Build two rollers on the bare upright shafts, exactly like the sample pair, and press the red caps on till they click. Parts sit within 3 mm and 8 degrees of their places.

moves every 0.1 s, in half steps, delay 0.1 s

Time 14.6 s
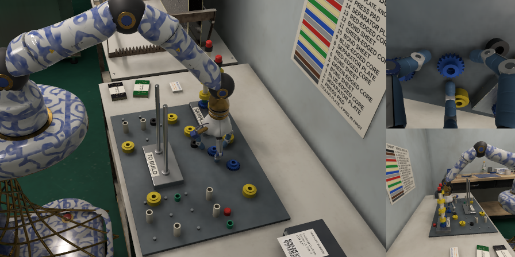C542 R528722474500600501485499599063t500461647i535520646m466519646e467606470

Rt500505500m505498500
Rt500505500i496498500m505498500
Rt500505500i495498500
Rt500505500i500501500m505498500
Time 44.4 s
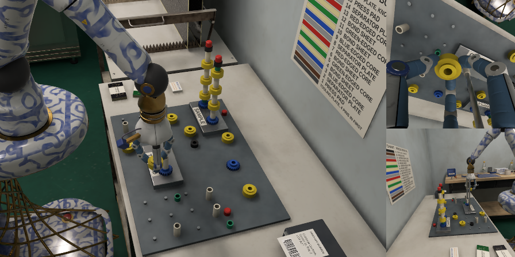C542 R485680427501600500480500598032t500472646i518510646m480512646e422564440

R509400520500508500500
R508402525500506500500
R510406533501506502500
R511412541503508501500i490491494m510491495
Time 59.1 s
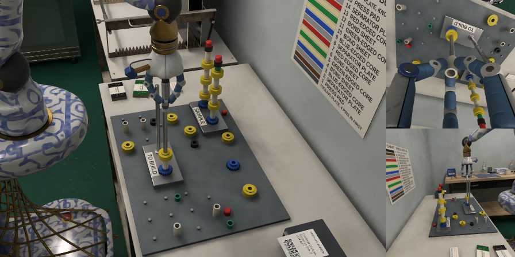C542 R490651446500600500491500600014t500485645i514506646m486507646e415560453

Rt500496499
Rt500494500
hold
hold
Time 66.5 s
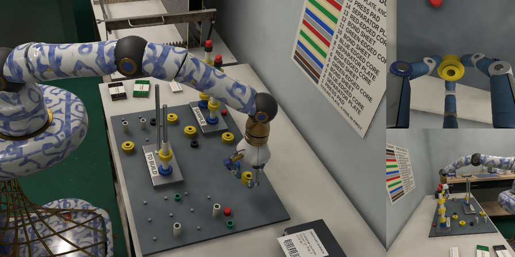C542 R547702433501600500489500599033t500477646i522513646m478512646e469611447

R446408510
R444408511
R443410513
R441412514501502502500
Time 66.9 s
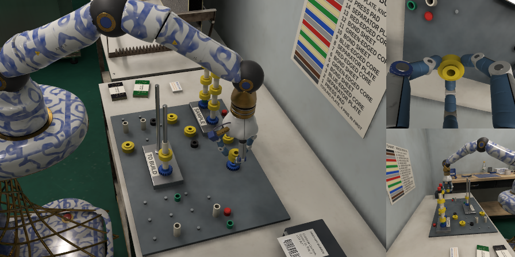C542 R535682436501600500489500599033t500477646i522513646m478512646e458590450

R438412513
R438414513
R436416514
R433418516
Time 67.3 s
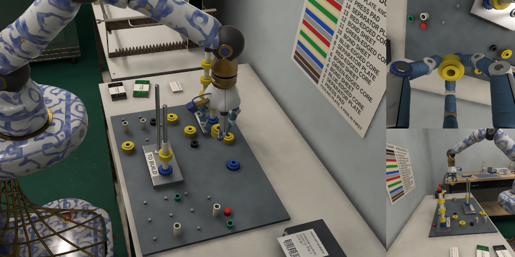C542 R522664439501600500490500599033t500477646i522513646m478512646e443574452

R427422518
R423428518
R419442519501502502500
R416458518
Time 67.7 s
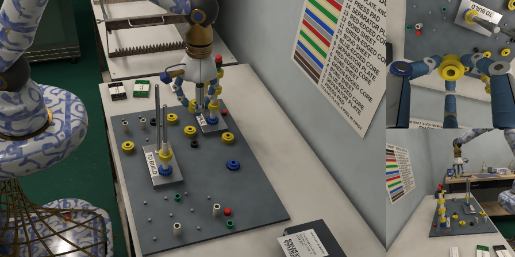C542 R506648443501600500490500599033t500477646i522513646m478512646e425563455

R426486516
R442510512
R466524508
R486528504
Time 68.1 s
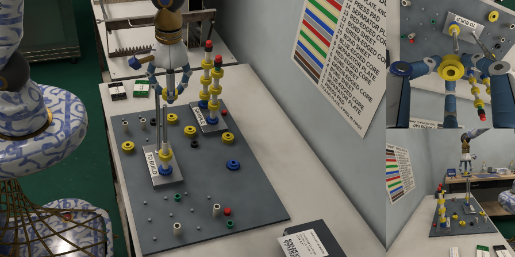C542 R491646446501600500490500600033t500477646i522513646m478512646e413559456

R496520502
hold
hold
hold
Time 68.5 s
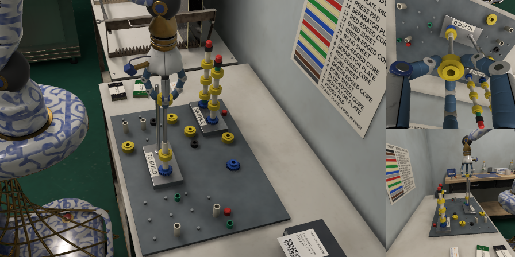C542 R490650446501600500490500600033t500477646i522513646m478512646e414560456

R502500499
R501504497
R501508497
R502510499
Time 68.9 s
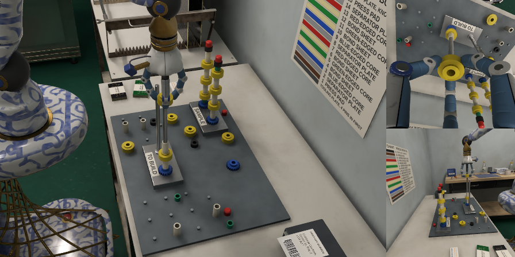C542 R490650446500600500490500600033t500477646i522513646m478512646e414560455

R500510500
R498510501
R500510500
R502510499
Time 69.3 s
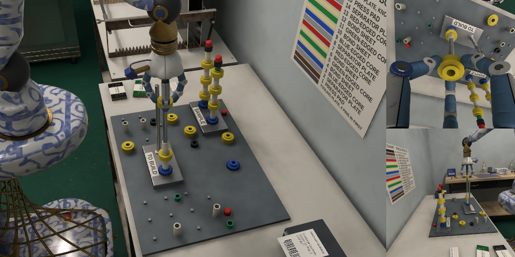C542 R490653446500600500490500600033t500477646i522513646m478512646e415560455

R500508500
R500508500
R500510500
hold
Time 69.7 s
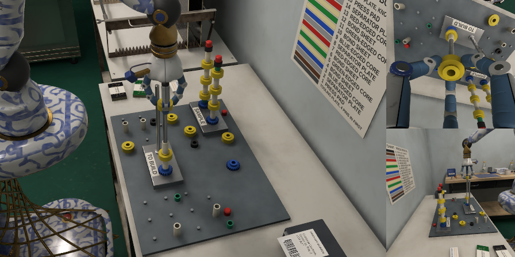C542 R490655446500600500490500600033t500477646i522513646m478512646e416560455

hold
hold
Rt500495499i492496497m508495497
Rt500496499
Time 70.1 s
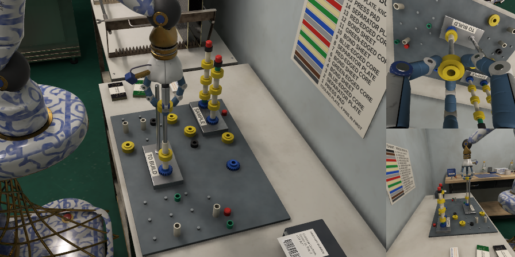C542 R490655446500600500490500600034t500476646i523513646m478512646e416560455

Rt500496498
R501500497t500495499m509497497
Rt500492501
Rt500494502
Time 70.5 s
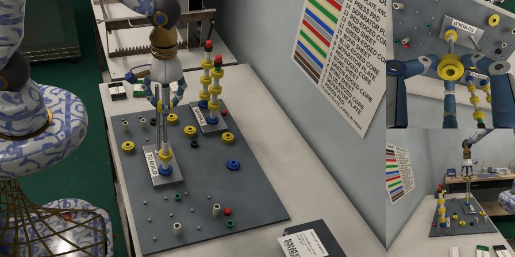C542 R490655446500600500490500600038t500469645i523513646m478511646e416560455

hold
hold
hold
R500514496516500502500
R501530493532500504500
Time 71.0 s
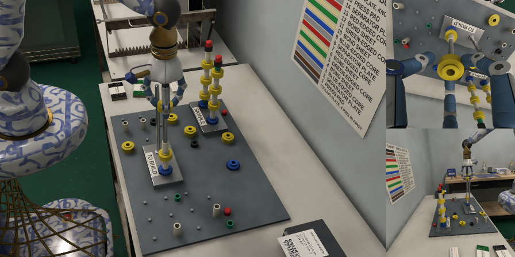C542 R490656446500600505490495599040t500465646i523512646m478511646e417561455

R502548490539500505500
R501558491538500503500
R501564491538500503500
R499566492538500503500e560536457
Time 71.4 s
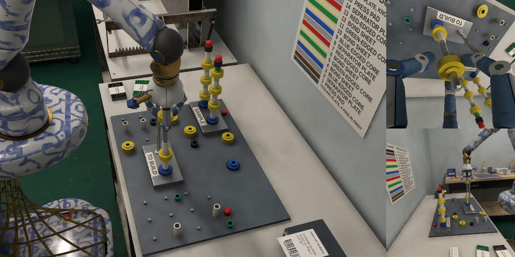C542 R490668446496595533491467594040t500465646i523513646m479511646e427565447

R499568492534502503500e558540458
R499566494527502502500
R499554494518500501500
R499542494
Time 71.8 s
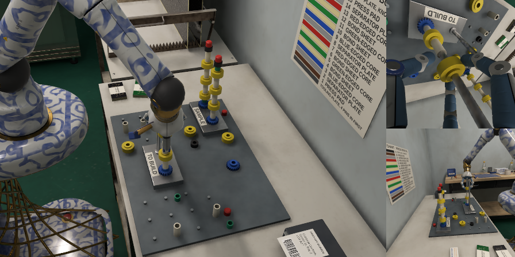C542 R490681446495586551492449585040t500465646i523513646m479512646e438573439

R498528496
R498516496
R500506496
hold
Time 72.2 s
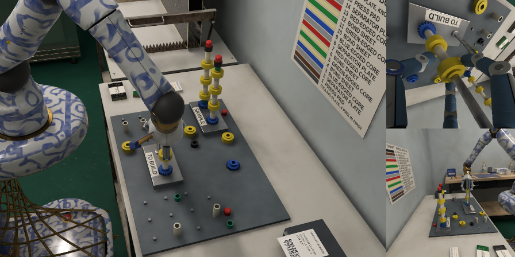C542 R490685446495586552492448585040t500465646i522513646m479512647e440575438

hold
R500502496i494497498m506497498
Ri498499499m502499499
Ri501500500m499500500
Rt500498500i501500500m499500500
R500496496t500497500i501500500m499500500
R501490493t500496500i502501500m498500500
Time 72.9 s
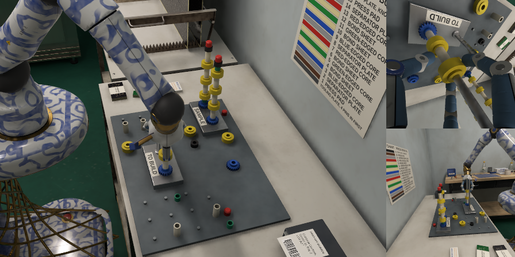C542 R490685446495586551492448585044t500464647i524514646m477514647e440575438

R501480487498500501500t500497500i503502500m497501500
R503472477496500500500t500499500
R507470451490500498500t500502500m498501499
R512476425484500498500t500503500i504502500m496503499
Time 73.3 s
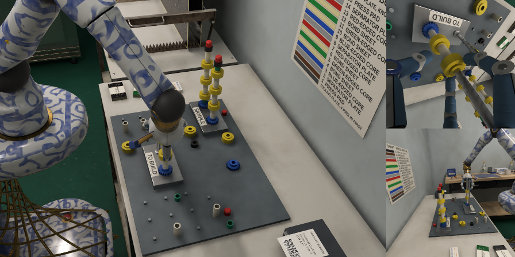C542 R491681441495587549492451587050t500461647i527515646m474515647e438574438

R517494408476500499500m495503500
R521514402471500497500i503502500
R522532404468498496500
R522544408464498496500
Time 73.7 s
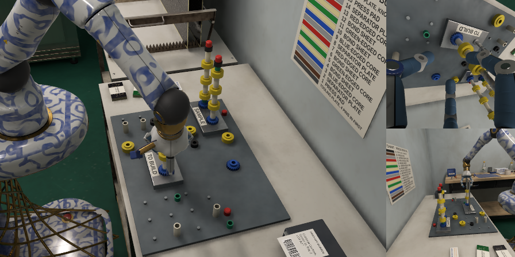C542 R495681421497594533491467594055t500464647i530517646m469517647e441576435

R520556415464498496500
R518564420466498497500e540532502
R515576433471498497500e542538502
R512582451477498497500e540542498
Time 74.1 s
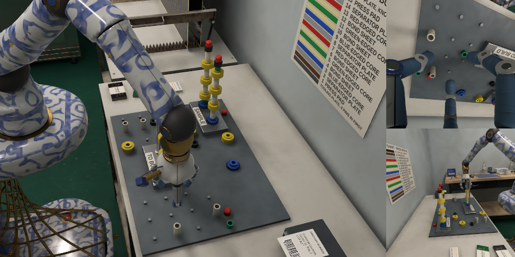C542 R499694402498600509489491599055t500464647i531518646m469518647e449584434

R505574472486498497500
R502558488
R499532498497500497500
hold
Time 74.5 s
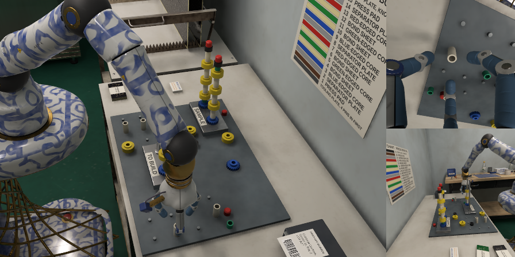C542 R500708396499600501488499599055t500464647i531518646m469518647e454590433

R499500503
hold
R500502500t500503500i498499500m503499500
R501506502t500505500i496498500m505498500
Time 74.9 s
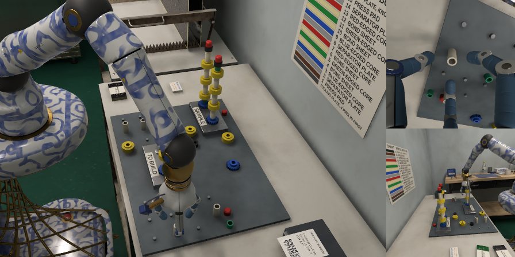C542 R500708396500600500488500599055t500464647i531518646m469518647e454590433

R501512506t500505500
R500520504t500505500i496498500m504497500
R499524503t500505500i496498500m504497500
R500524500t500505500i496498500m504497500
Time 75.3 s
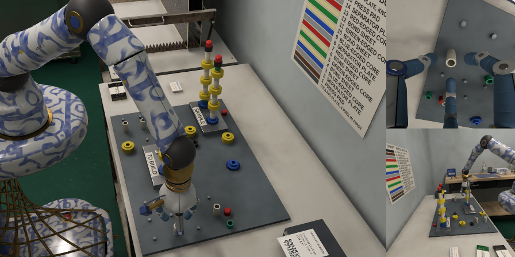C542 R500712397500600500488500599043t500471646i526516646m474515647e455592432

R502522499t500505500i496498500m505497500
R500518500t500505500i496498500m505498500
R500512500t500505500i496498500m505498500
Rt500505500i496497500m505497500
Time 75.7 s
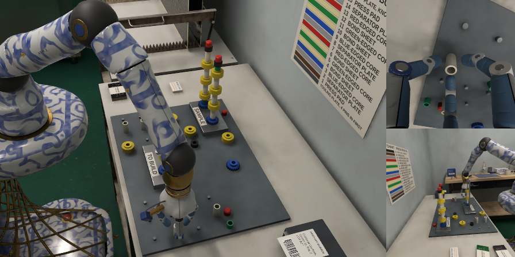C542 R500716397500600500488500599031t500477646i522513646m480512647e457594431

R500502500t500505500i496497500m505497500
Rt500505500i496497500m505497500
Rt500505500i496498500m505497500
Rt500505500i496498500m505497500
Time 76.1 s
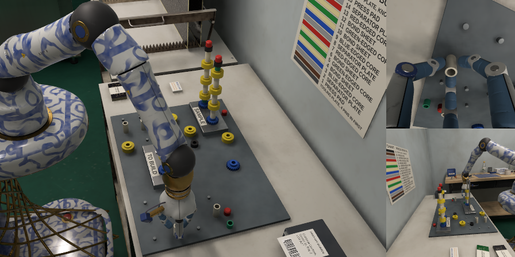C542 R500717397500600500488500599019t500484646i517510646m485509647e457595431

Rt500505500i496498500m505497500
Rt500499500i496497500m501499499
Rt500503498i496498498m505497497
Rt500508496i492495495m511494494
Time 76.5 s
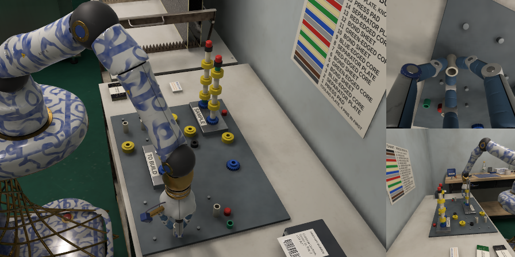C542 R500717397500600500488500599015t500485647i514508647m487508648e457595431

Rt500511495i489494494m513492493
Rt500508496i492495495m510494494
hold
Rm510493494
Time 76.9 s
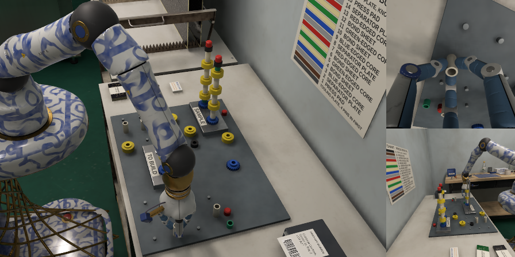C542 R500717397500600500488500599012t500487646i514508646m489507647e457595431

Ri491496496m509493495
R500494500
R499468503
R498440505
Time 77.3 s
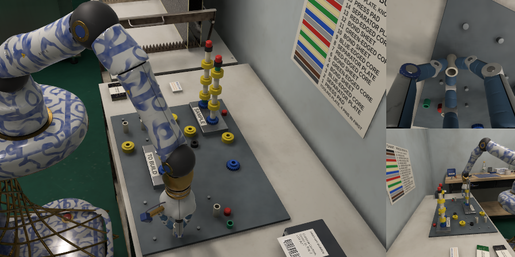C542 R500716397500600500488500599013t500487646i514508646m488507647e456593432

R496416517
R495402528i491495495m510493494
R495396539t500509496i489494495m512492493e459442548
R494398542501502502500t500510495i488493494m513491492e456446549
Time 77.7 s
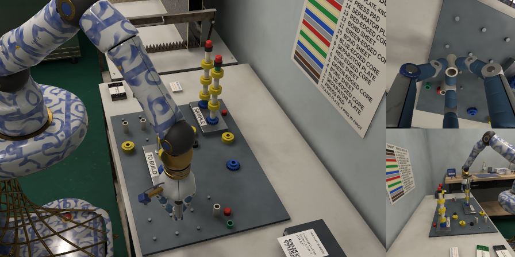C542 R499697402501600500488500599012t500487646i514508646m488507647e447580439

R494400546t500511495i488493493m514491492
R490400548
R491402550
R491402551501502502500
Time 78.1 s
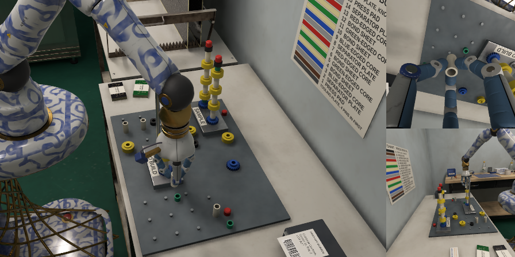C542 R498675412501600500489500599012t500487646i514508646m488507647e435570448

R489404557
R489406561
R488410564
R488416568
